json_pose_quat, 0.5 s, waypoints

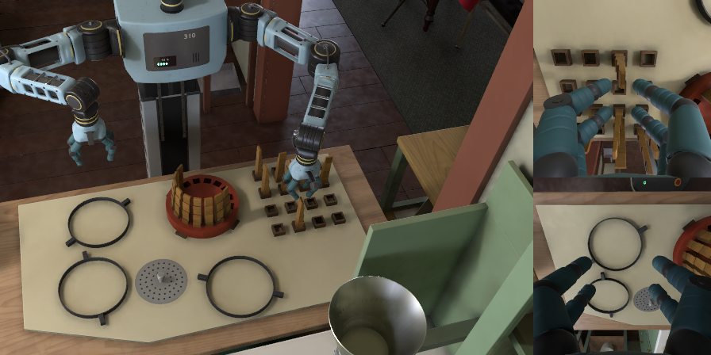R 393 -291 1139, 0 0 -100, 0 100 0, 65, tips 19 -40 131, 19 40 131, -19 41 131, -19 -40 131. L 569 265 1040, 0 0 -100, 0 -100 0, 21, tips 19 19 131, 19 -19 131, -19 -19 131, -19 19 131. Base. Camera 1637 -260 2455, -61 24 -76, 28 96 7
{"right": {"position": [0.393, -0.291, 1.139], "rotation": [0.001, 0.000, -1.000, 0.000], "gripper": 0.065, "thumb": [0.019, -0.040, 0.131], "index": [0.019, 0.040, 0.131], "middle": [-0.019, 0.041, 0.131], "ring": [-0.019, -0.040, 0.131]}, "left": {"position": [0.569, 0.265, 1.040], "rotation": [0.001, 1.000, 0.000, 0.002], "gripper": 0.021, "thumb": [0.019, 0.019, 0.131], "index": [0.019, -0.019, 0.131], "middle": [-0.019, -0.019, 0.131], "ring": [-0.019, 0.019, 0.131]}, "base": [0.000, 0.000, 0.000]}

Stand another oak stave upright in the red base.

{"right": {"rotation": [0.000, 0.000, -1.000, 0.000], "gripper": 0.064, "middle": [-0.019, 0.040, 0.131]}, "left": {"position": [0.568, 0.264, 1.010], "gripper": 0.005, "thumb": [0.019, 0.011, 0.131], "index": [0.019, -0.009, 0.131], "middle": [-0.019, -0.008, 0.131], "ring": [-0.019, 0.009, 0.131]}}
